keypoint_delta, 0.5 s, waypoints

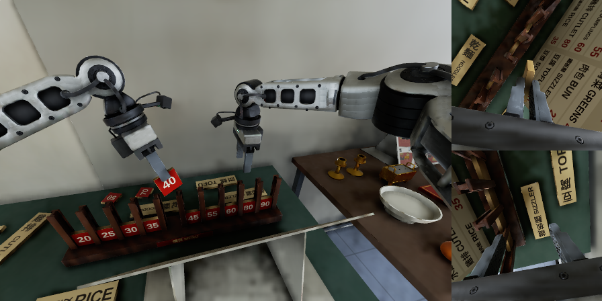R 55 310 452, -3 100 3, -20 -4 98, 66. L -141 245 308, 30 95 1, 58 -18 -79, 9. Base. Camera 498, 0 51 86, 100 0 0

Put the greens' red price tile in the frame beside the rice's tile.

R488626529556494506549499505 L525511525417518502441507495
